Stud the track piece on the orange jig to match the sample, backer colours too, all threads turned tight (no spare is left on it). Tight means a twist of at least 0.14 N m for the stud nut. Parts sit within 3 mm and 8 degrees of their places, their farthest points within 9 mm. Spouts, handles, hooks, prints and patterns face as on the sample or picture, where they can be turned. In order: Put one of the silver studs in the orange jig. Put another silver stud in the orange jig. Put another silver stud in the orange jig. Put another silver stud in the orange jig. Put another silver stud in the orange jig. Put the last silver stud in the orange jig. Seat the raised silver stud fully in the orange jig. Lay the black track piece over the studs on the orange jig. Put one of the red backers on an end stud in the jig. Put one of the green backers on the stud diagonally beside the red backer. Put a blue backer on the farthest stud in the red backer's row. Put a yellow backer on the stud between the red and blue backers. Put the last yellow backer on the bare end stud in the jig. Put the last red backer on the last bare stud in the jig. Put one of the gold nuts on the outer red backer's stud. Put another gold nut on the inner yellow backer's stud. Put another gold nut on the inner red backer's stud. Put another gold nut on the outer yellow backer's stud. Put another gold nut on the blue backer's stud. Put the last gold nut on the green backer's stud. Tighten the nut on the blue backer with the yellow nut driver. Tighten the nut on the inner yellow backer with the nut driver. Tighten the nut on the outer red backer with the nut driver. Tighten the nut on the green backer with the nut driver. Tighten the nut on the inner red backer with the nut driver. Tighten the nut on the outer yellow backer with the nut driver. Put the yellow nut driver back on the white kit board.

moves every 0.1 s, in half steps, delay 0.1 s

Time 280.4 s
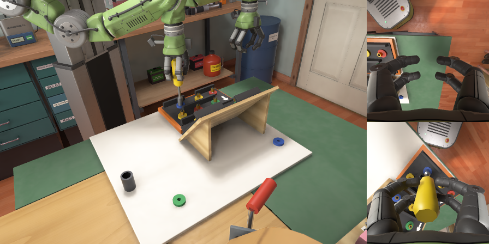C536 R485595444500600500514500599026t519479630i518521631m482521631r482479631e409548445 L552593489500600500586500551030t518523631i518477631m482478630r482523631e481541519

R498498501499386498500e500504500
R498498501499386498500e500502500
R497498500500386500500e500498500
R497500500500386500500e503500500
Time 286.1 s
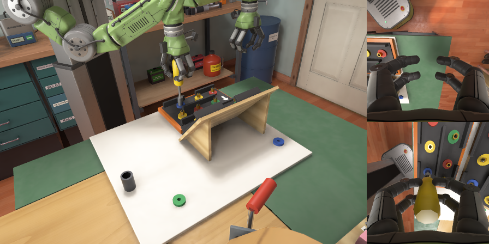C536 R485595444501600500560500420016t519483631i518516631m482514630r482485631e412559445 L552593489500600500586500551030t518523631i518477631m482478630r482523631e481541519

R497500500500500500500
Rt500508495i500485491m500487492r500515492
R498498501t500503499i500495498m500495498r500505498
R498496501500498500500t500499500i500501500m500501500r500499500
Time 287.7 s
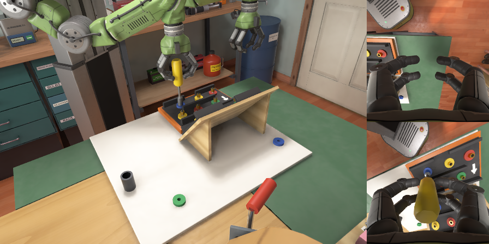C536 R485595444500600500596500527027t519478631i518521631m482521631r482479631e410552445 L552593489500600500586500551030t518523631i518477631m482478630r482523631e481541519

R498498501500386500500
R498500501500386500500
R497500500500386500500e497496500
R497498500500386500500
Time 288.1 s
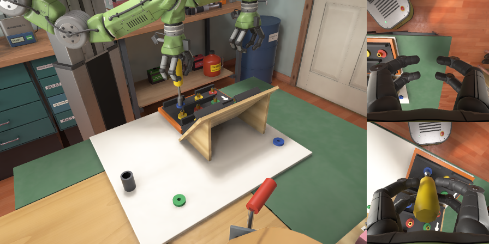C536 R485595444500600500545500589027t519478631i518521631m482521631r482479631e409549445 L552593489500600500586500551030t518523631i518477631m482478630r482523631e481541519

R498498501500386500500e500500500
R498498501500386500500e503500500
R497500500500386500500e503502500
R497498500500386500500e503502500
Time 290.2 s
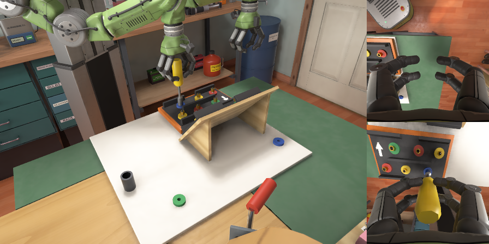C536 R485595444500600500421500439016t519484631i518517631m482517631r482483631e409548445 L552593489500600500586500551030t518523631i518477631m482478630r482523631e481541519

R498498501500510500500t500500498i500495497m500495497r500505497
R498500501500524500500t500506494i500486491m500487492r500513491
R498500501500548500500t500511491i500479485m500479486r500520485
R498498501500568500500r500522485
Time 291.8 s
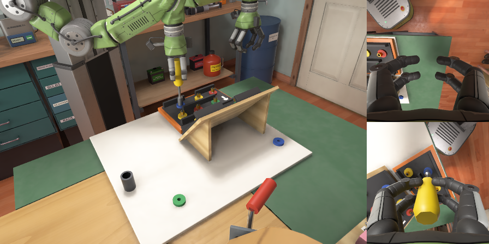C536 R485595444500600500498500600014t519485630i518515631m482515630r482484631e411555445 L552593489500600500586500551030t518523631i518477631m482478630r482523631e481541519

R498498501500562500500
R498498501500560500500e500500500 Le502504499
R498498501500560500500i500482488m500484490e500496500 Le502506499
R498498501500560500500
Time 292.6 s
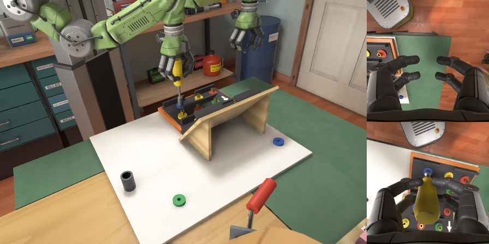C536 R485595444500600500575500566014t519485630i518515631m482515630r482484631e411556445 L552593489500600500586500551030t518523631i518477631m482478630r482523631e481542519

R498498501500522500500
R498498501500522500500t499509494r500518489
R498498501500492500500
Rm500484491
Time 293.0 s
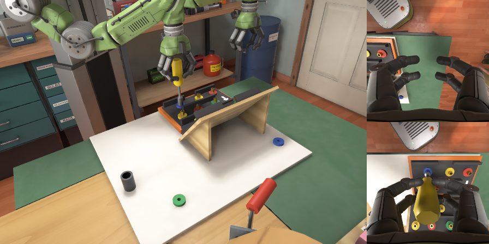C536 R485595444500600500586500552014t519485630i518515631m482515630r482484631e412557445 L552593489500600500586500551030t518523631i518477631m482478630r482523631e481542519

Rt500510494
R497500500
hold
R497498500500508500500m500484490r500519488
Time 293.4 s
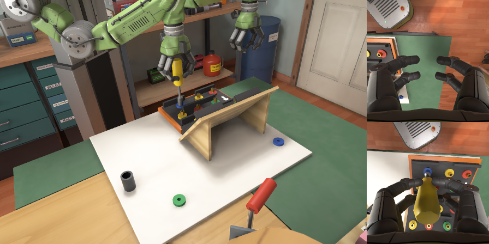C536 R485595444500600500582500558015t519484630i518515631m482515630r482484631e412557445 L552593489500600500586500551030t518523631i518477631m482478630r482523631e481542519

R498498501500522500500e500498500
R498498501500532500500e497496500
R497498500500536500500e497492500 Le502500499
R497498500500532500500
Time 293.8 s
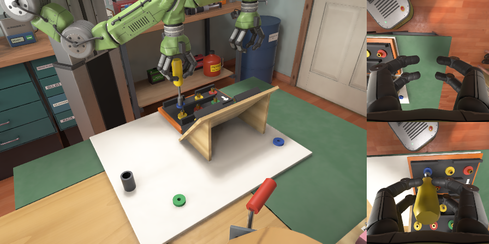C536 R485595444500600500588500547014t519484630i518515631m482515630r482484631e412556445 L552593489500600500586500551030t518523631i518477631m482478630r482523631e481542519

R498498501500490500500
hold
hold
hold
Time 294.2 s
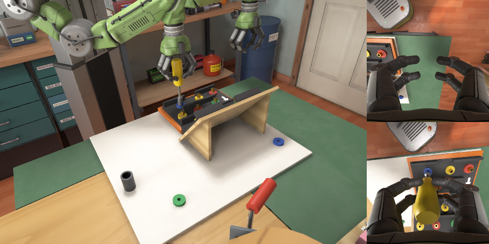C536 R485595444499600500589501546014t519485630i518515631m482515630r482484631e411555445 L552593489500600500586500551030t518523631i518477631m482478630r482523631e481542519

hold
R497498500502494499500m500485491r500518488
R497496500502488499500t500508495i500484490m500487492r500517490
R497492500500490500500t500507495i500485490m500488493r500516490
R497488500t499507496i500486491r500515491
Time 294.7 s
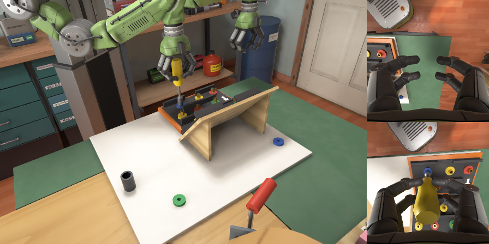C536 R485595444500600500587500549014t519485630i518515631m482514630r482484631e411555445 L552593489500600500586500551030t518523631i518477631m482478630r482523631e481542519

R497482500t499506496m500489494
R498476501r500514491
R498472501502494499500i500487492r500514492
R496474501500484500500m500490495
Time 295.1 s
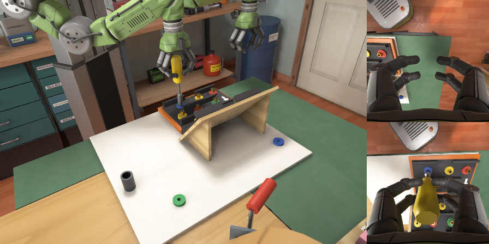C536 R485592444500600500586500551015t519484630i518515631m482515630r482484631e412553445 L552593489500600500586500551030t518523631i518477631m482478630r482523631e481542519

R497480500500462500500t500506496
R498488501502440499500i500488492r500513492
R501494502500416497500
R503496503500398497500
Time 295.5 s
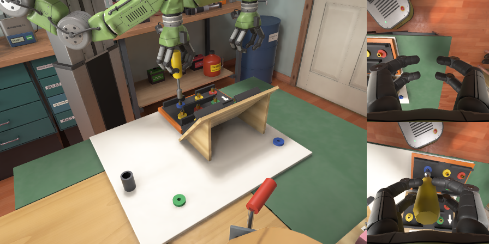C536 R485588444500600501570499571015t519484630i518515631m482514630r482484631e411549445 L552593489500600500586500551030t518523631i518477631m482478630r482523631e481542519

R503496503500390497500
R504496502501388494500
R505498503501388494500e500498500
R507498505499388493500e504506499
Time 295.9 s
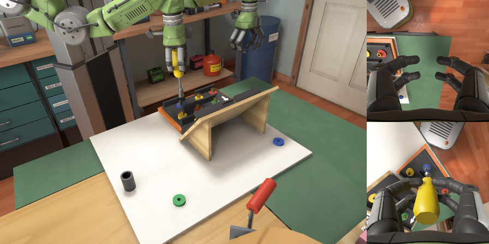C536 R486587444502600502501498600015t519484630i518515631m482515630r482484631e410546445 L552593489500600500586500551030t518523631i518477631m482478630r482523631e481542519

R508498504501388492500e503504500
R510498502500388490500e503504500
R510498502497388490500e503500500
R509498505497388490500e503504500 Le502498499
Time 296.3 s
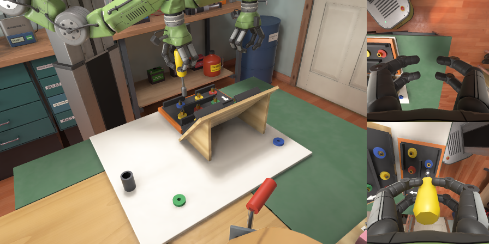C536 R488587445505600505428501569015t519484630i518515631m482514630r482484631e411547445 L552593489500600500586500551030t518523631i518477631m482478630r482523631e481542519

R509498505497388487500e503498500
R508500504497388487500e503506500 Le500496500
R510498502494388487500e503500500
R511500504493390485500e504504499
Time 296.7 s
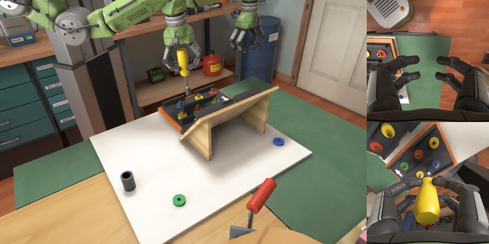C536 R491587446508599508401509495015t519484630i518515631m482515630r482484631e411547445 L552593489500600500586500551030t518523631i518477631m482478630r482523631e481542519

R510500502492390484500e503500500
R508500504490388485500e504508499 Le502498499
R508498504490388485500e504500499
R507500502490390485500e504500499
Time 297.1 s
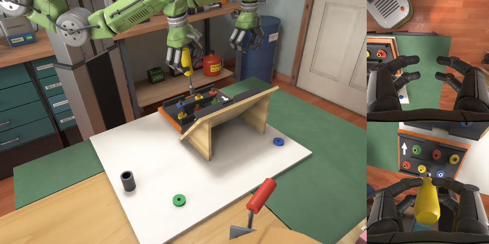C536 R493588447512599510436515424015t519484630i518515631m482515630r482484631e412548445 L552593489500600500586500551030t518523631i518477631m482478630r482523631e481541519

R504500502490398485500
R503502503488408486500e500498500
R501500502491428489500
R501502502494452492500
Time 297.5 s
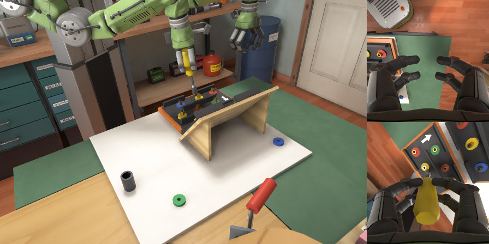C536 R495588447514598512506511401015t519484630i518515631m482515630r482484631e412547445 L552593489500600500586500551030t518523631i518477631m482478630r482523631e481541519

R498502501497474497500
R497500500499490498500
hold
R497498500500500500500
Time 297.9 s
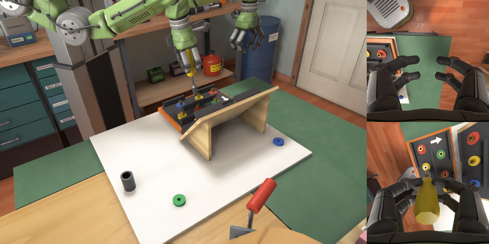C536 R495589447514598512530507405015t519484630i518515631m482514630r482484631e412547445 L552593489500600500586500551030t518523631i518477631m482478630r482523631e481541519

hold
hold
R504502507501504502500
R507506515501506502500
R509508514
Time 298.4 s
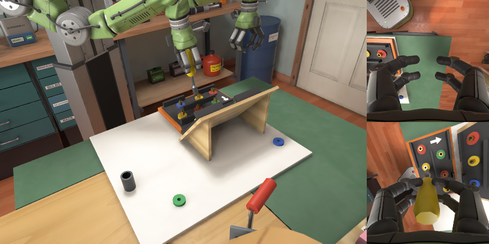C536 R496589448513598512529508405015t519484630i518515631m482514630r482484631e413547445 L552593489500600500586500551030t518523631i518477631m482478630r482523631e481541519

R506508511
R505506506500500500500
R501506504
R498504501
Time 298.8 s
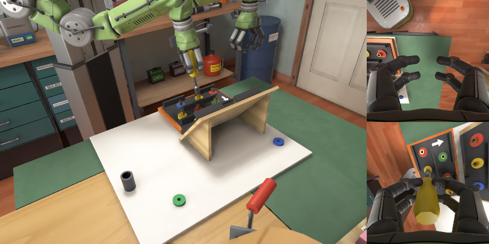C536 R498591450513598512527508404015t519484630i518515631m482514630r482484631e414548445 L552593489500600500586500551030t518523631i518477631m482478630r482523631e481541519

R498502501
R503500503
R504500505
R505498506497500503500
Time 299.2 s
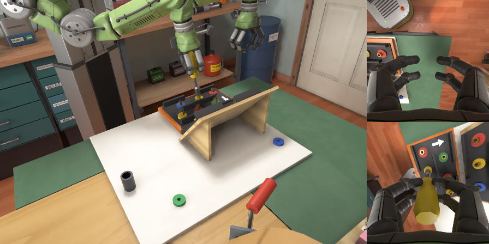C536 R498592450513598512527508404015t519484630i518515631m482514630r482484631e415548445 L552593489500600500586500551030t518523631i518477631m482478630r482523631e481541519

R505500509494500505500
R510500512489500512500
R514500514484500516500
R512500514486500514500
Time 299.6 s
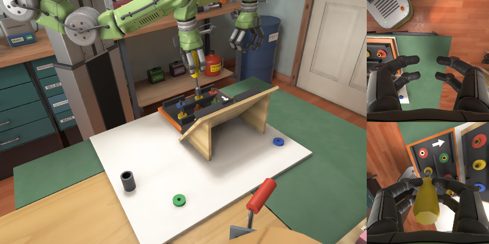C536 R500592452508599508527505404015t519484630i518515631m482514630r482484631e419547445 L552593489500600500586500551030t518523631i518477631m482478630r482523631e481541519

R508500509491500510500
Rt500505497m500491495r500514491
hold
R496498501
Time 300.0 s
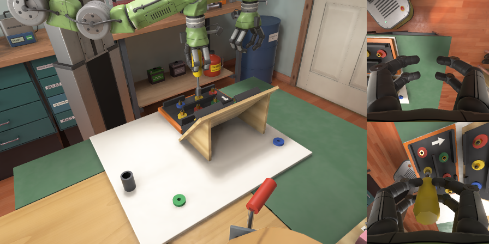C536 R502593454500600500527500404015t519484630i518515631m482514630r482484631e426544447 L552593490500600500586500551030t518523631i518477631m482478630r482523631e481541520

hold
hold
R497500500500506500500
R497504500500514497500
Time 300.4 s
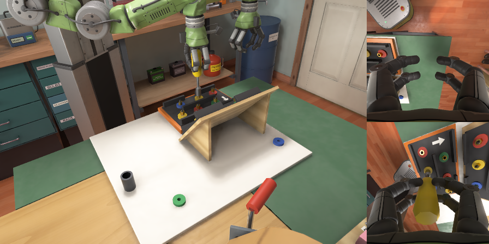C536 R502593454500600500527500404014t519484630i518515631m482514630r482484631e426544447 L552593489500600500586500551030t518523631i518477631m482478630r482523631e481541520

R497506500500530497500
R497508500500548500500
R497506500500576500500
R496508501500598500500
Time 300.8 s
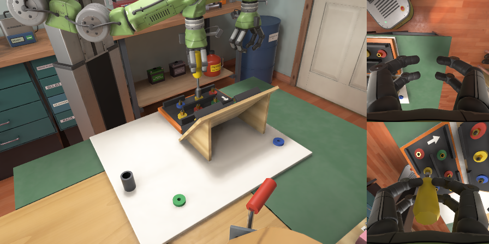C536 R502594454501600500506500400014t519484630i518515631m482514630r482484631e425546447 L552593489500600500586500551030t518523631i518477631m482478630r482523631e481541520

R498506501500608500500
R498502501500610500500
R498498501500610500500
R498498501500610500500
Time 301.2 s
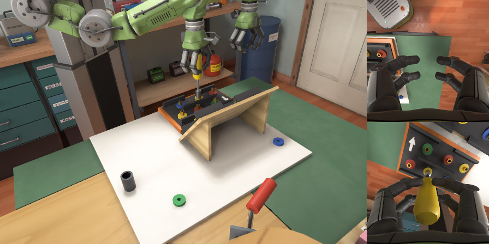C536 R502595454501600500436500423014t519484630i518515631m482514630r482484630e426550447 L552593489500600500586500551030t518523631i518477631m482478630r482523631e481541519

R498498501500610500500
R498498501500610500500
R498498501500612500500
R498498501500610500500
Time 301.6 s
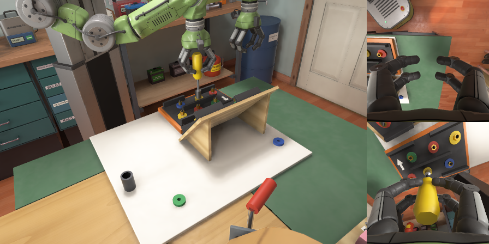C536 R502595454500600499400500492014t519484630i518515631m482514630r482484630e427554447 L552593489500600500586500551030t518523631i518477631m482478630r482523631e481541520

R498498501500610500500e507502502
R499498498500610500500e503490500 Le502508499
R497498500500610500500
R497498500500610500500e506500501
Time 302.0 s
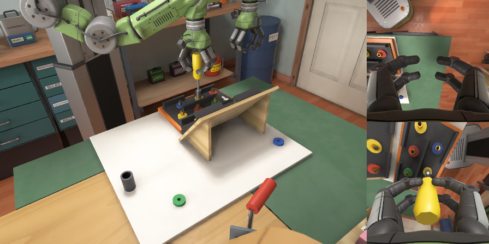C536 R502595454500600499425500566014t519484630i518515631m482514630r482484630e428555447 L552593489500600500586500551030t518523631i518477631m482478630r482523631e481541519

R500498500500610500500e503494500 Le502500499
R499498498500612500500e502494499
R497498500500612500500
R497498500500610500500
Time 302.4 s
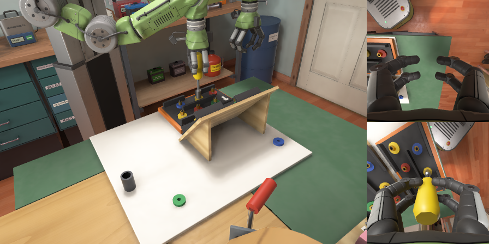C536 R502595454499600500496500600014t519484630i518515631m482514630r482484630e429555447 L552593489500600500586500551030t518523631i518477631m482478630r482523631e481542519

R499498498500610500500
R499498498500610500500
R497498500500610500500
R497498500500610500500
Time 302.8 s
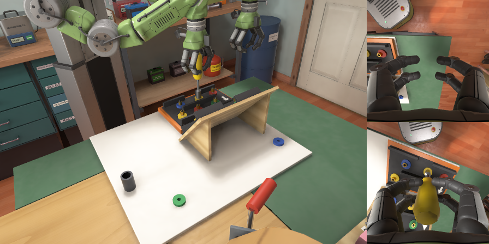C536 R502595454499600500569500572014t519484630i518515631m482514630r482484630e430558447 L552593489500600500586500551030t518523631i518477631m482478630r482523631e481542519

R497498500500610500500
R497498500502610499500
R496498498502602499500
R497498500500590500500
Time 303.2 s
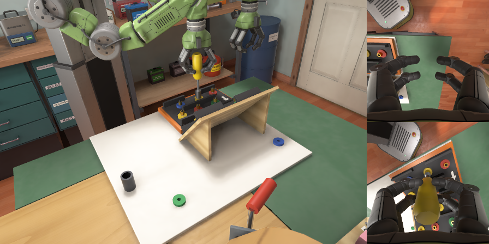C536 R502595454500600501600500501014t519484630i518515631m482514630r482484630e430561447 L552593489500600500586500551030t518523631i518477631m482478630r482523631e481542519

R497498500500568500500
R497498500500546500500
R497498500502526499500
hold
